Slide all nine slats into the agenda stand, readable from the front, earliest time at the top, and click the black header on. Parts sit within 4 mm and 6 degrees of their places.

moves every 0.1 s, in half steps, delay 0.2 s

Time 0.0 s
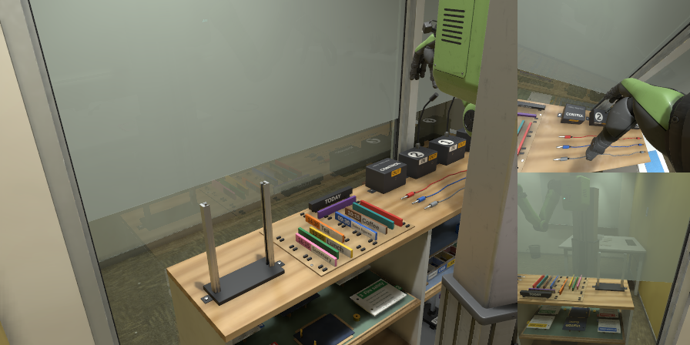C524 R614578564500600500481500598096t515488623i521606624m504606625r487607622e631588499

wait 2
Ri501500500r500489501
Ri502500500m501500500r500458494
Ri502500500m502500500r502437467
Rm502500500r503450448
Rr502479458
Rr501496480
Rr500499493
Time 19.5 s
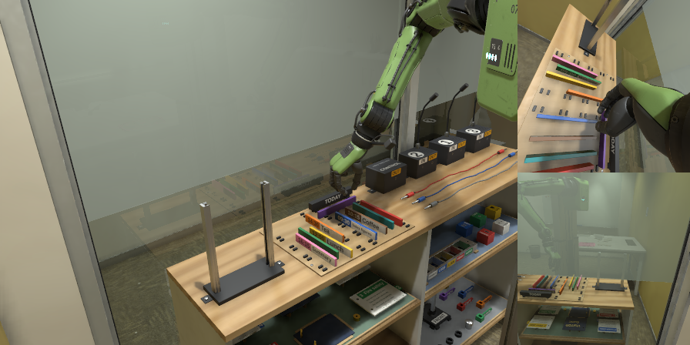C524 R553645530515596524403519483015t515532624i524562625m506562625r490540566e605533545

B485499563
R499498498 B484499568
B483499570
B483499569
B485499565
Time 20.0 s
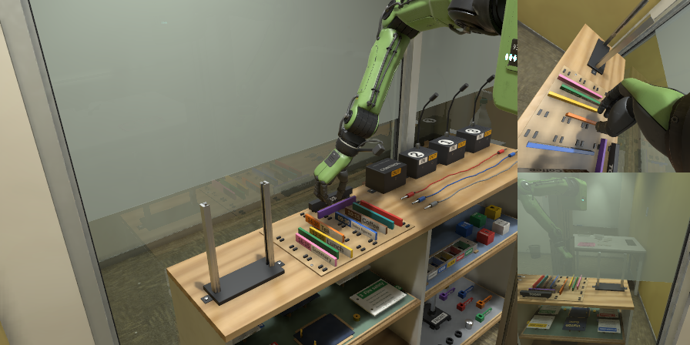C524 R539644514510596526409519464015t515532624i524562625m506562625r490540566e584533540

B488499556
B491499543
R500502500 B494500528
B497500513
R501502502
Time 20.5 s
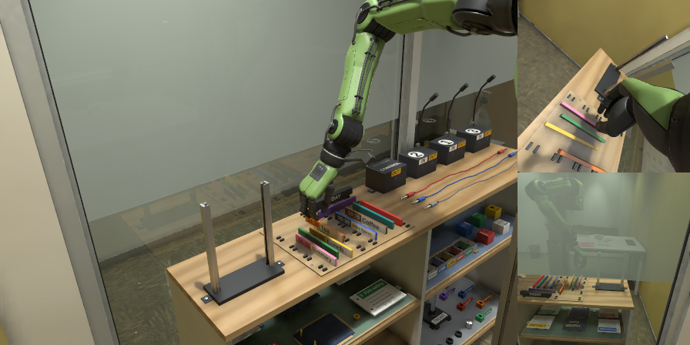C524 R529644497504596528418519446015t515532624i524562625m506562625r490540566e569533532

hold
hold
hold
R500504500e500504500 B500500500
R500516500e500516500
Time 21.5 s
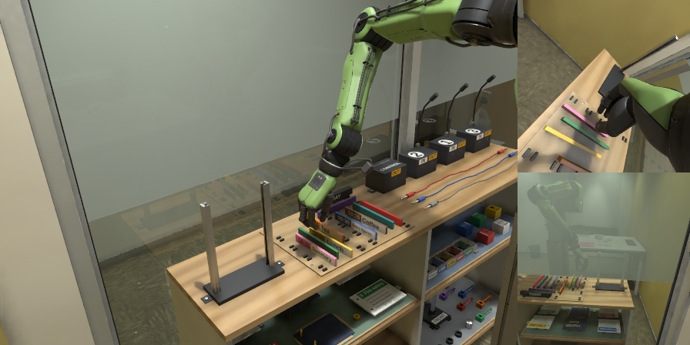C524 R529652496504596527419519445015t515532624i524562625m506562625r490540566e571543532

R499540498e482534497
R497522497e476514495
hold
hold
hold
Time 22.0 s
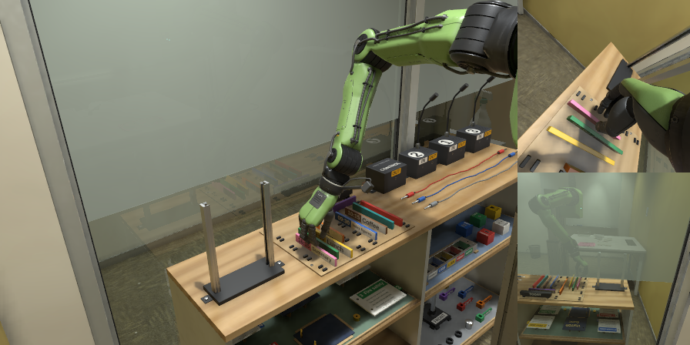C524 R528662496504596528419519445015t515532624i524562625m506562625r490540566e569550532

hold
hold
R500494500e500494500
R500480500e500480500
R502462499e498464499
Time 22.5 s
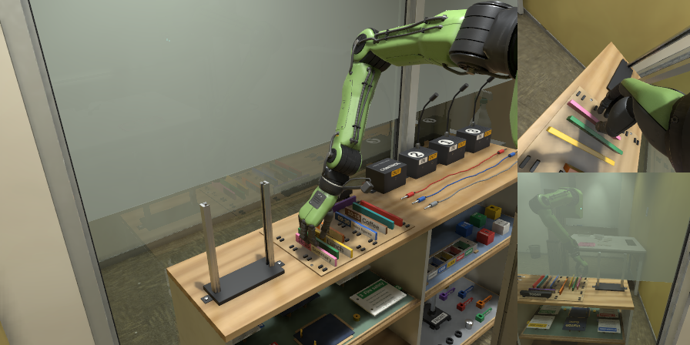C524 R529662496504596528419519445015t515532624i524562625m506562625r490540566e569550532

R502450499e490450497
R502442501e483442495
R499442502e483442495
R501448502e494452498
R501460502e517466505
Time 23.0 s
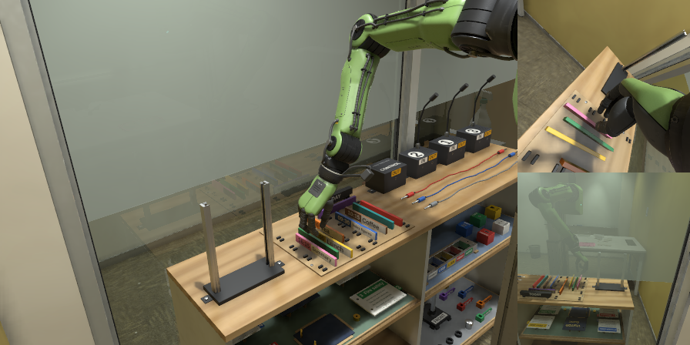C524 R528650496505596529419521446015t515532624i524562625m506562625r490540566e567537531

R503476503e521484506
Re511498503
hold
hold
R499500498
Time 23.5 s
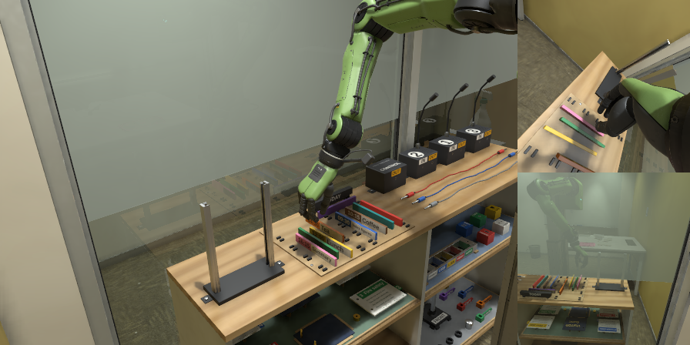C524 R529644496504596528419519445015t515532624i524562625m506562625r490540566e570532532

R501500498t500498500i500502500m500502500
R504506495495500503500t500490500i500510500m500510500
R507516492486498504500t500488500i500512500m500512500
R510528482475498505500
R516534469464496508500
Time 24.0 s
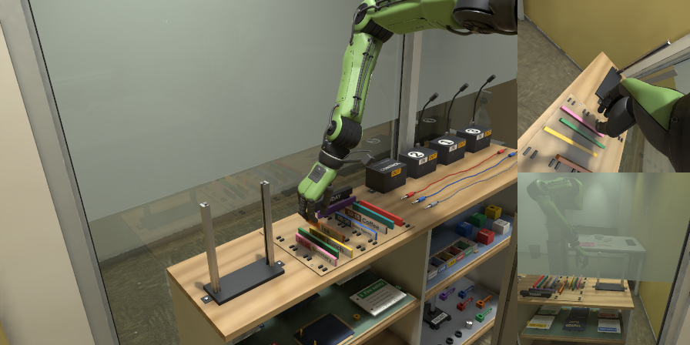C524 R529645496503597525418517445026t515526624i524568625m506568625r490540566e574536533

R520540462459496513500
R524542463458496514500
R527540473464498514500
R527538481473500513500
R520530489483502509500
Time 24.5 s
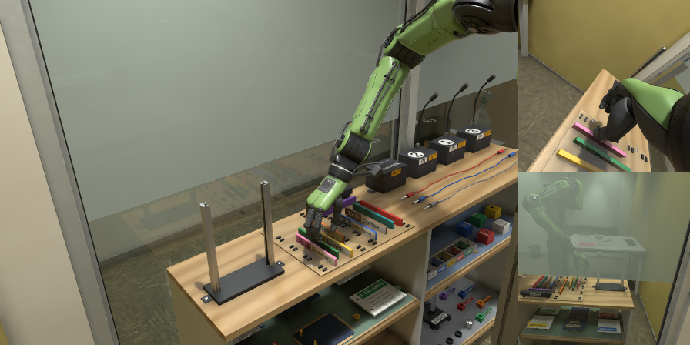C524 R534655487493599493420490441040t515520624i524574625m506574625r490540566e596555530

R512518493492502506500
R506508495497500503500
hold
R500500500
hold
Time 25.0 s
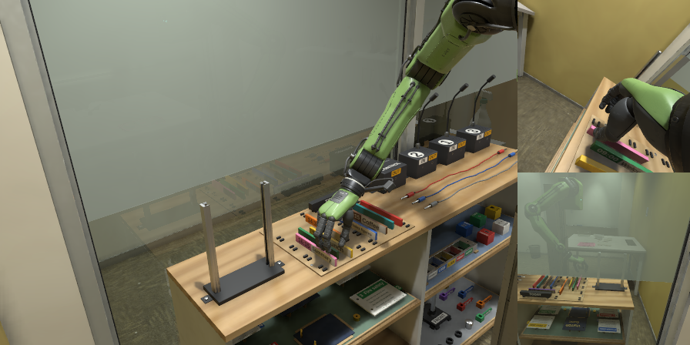C524 R537660484486597482421478443040t515519624i524574625m506574625r490540566e603562526

hold
R499508502499502502500
R499516502499504504500
R500524500500504506500
R502526501500502508500
R502524501500502506500
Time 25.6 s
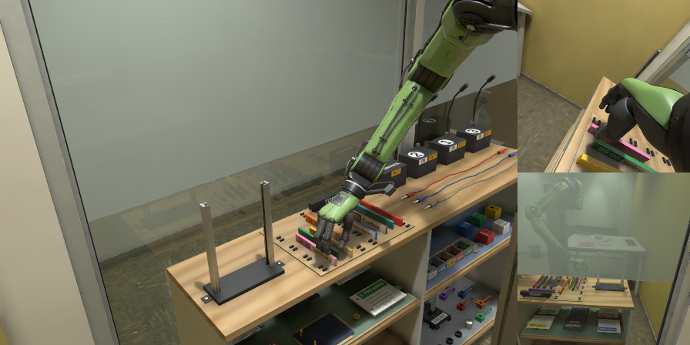C524 R537663484483597482420476445040t515519624i524574625m506574625r490540566e605566524

R502518499501502504500
R501512498
R498508501501500502500
R493504510
R487502521
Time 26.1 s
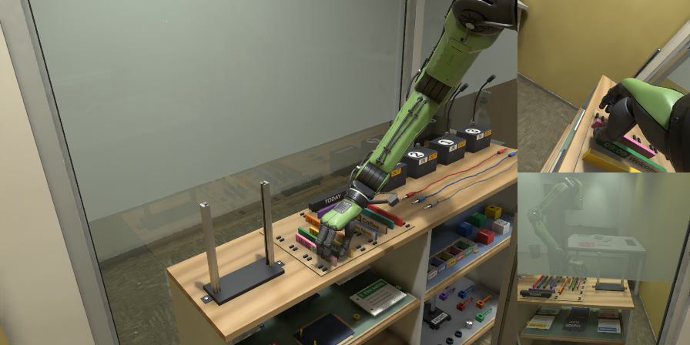C524 R537667484479596483421472446040t515519624i524574625m506574625r490540566e607570520

R482500526500500500500
R482500526499500502500
R482500526
R482500526501502502500
R482500526
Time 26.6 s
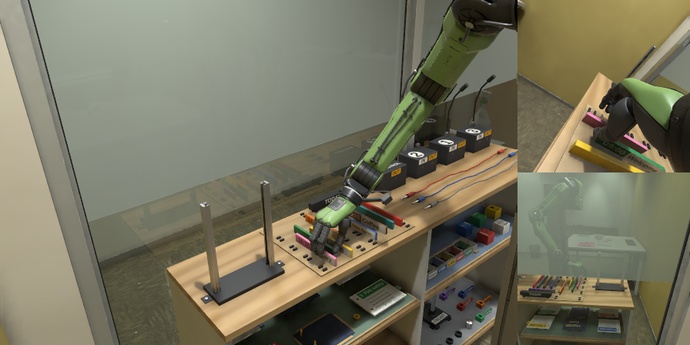C524 R532667491477596483421471446040t515519624i524574625m506574625r490540566e604570520

R482500526501502502500
R481500528
R482500526501500502500
R484500526501500504500
R485500523
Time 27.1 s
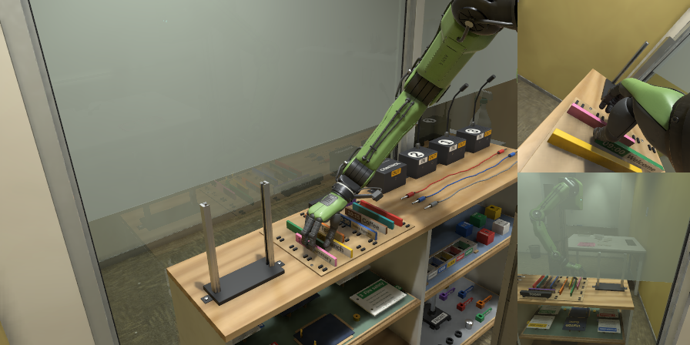C524 R528667498475595484421470447040t515519624i524574625m506574625r490540566e600570520

R490496512
R498490499501500496500
R502480494498498491500
R503470497497496491500
R501468498497496491500
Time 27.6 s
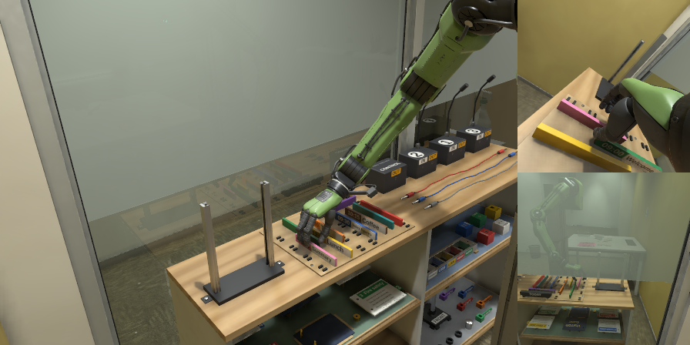C524 R526665500476596484420471447040t515519624i524574625m506574625r490540566e598568522

R499472498498496491500
R499484498500498494500
R500494500
hold
hold
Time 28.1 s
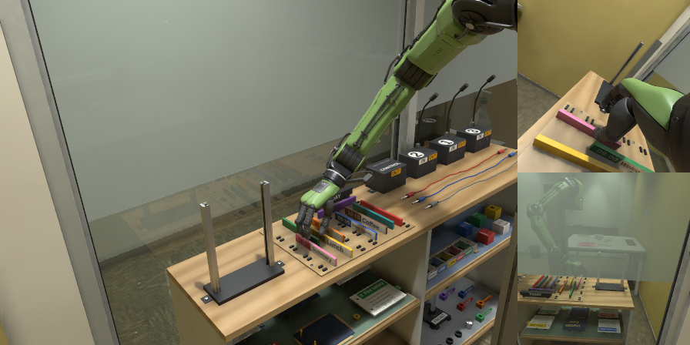C524 R526660500483597482420475445040t515519624i524574625m506574625r490540566e595561526

hold
R489482495506496495500t500509500i500492500m500491500
R481468488511494491500t500512500i500488500m500488500
R486474477522498490500t500503500i500497500m500498500
R500492471531502493500t501515496i499494498m500494497r500500499
R517516478532506499500t500502500i500496500m500497500r500500501
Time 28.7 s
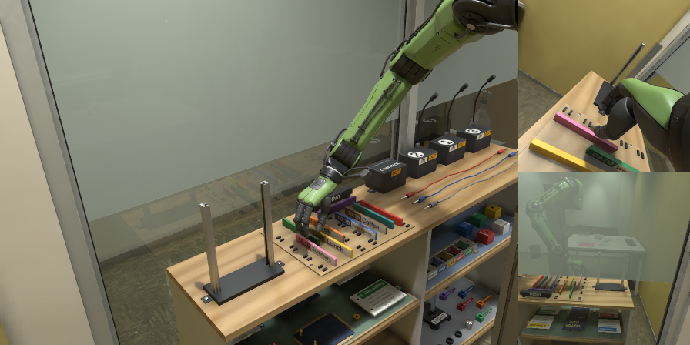C524 R524656498487598487421482442022t515528624i524566626m506565626r490540566e591555530

R528536492524508503500t500502500i500496500r500500501
R525536499514506502500i500501501m500501501
R515522500508502502500t502519494i499491497m500491496r500500498
Rt500500501i500499500m500499500r500500499
Rt501508498i500495499m500494499r500500499
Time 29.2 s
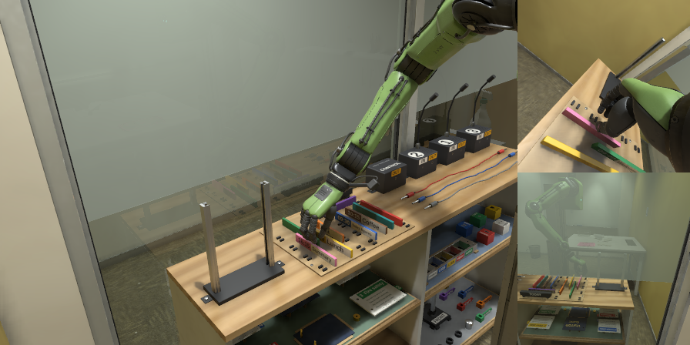C524 R529661496487599509418494443015t515532624i523563625m506563625r490540566e597560527

Rt499490503i501504502m500504502r500500501
hold
hold
R500510500501502502500i500501500
R500522500
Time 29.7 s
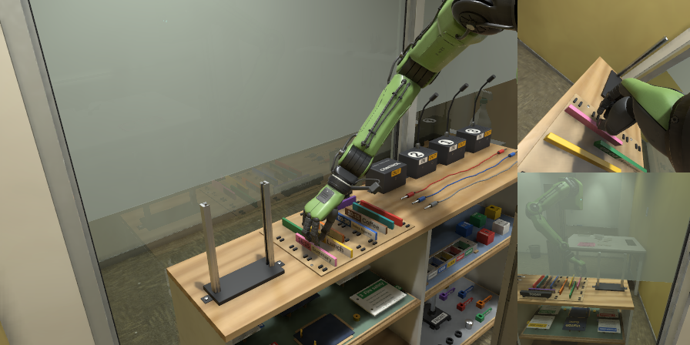C524 R529662496487599509418495443012t515533624i524561626m506561625r490540566e597560527

R500526500501502504500
R502522501501500504500
R501520498501500504500
R500518500
R501516498501500502500
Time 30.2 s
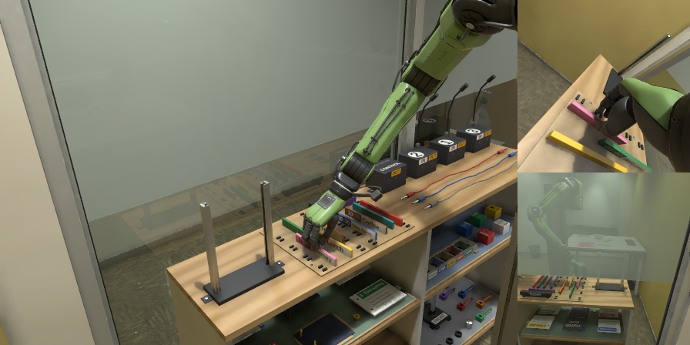C524 R529667496484598510417492444015t515532624i524561625m506562625r490540566e601567523

R500512500
hold
R500500500500500500500
R500500500
hold
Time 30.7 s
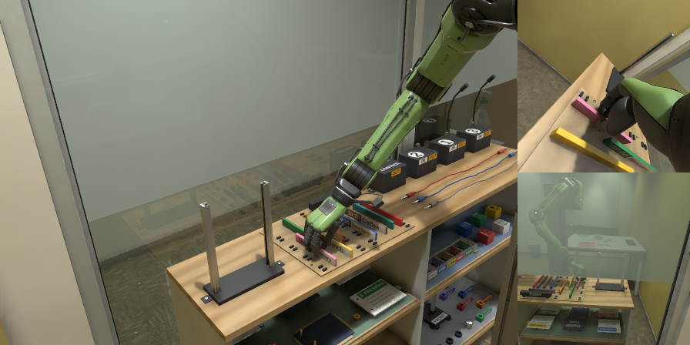C524 R529670496482598511417491444015t515532624i524561625m506562625r490540566e602570521

Rt500505500i500496500m500496500
Rt500506500i500495500m500495500
Ri500494500m500495500
Rt500505500i500494500m500495500
Rt500502499i500499499m500499499
Rt501507497i499497498m500497498r500500499
Rt501513495i498495497m500496497r500500497
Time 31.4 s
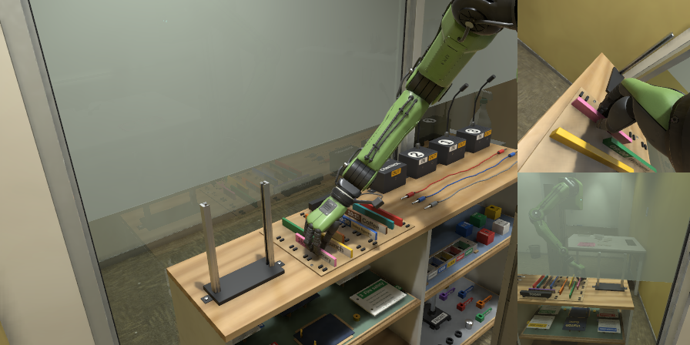C524 R529670496482598511417491444005t515536625i524556626m506557625r490540566e602570521

Rt502515495i498493498m499494497
Rr500500497
R501494498r500500497
R501486498501500498500i499493497
R498478499504500495500r500500497
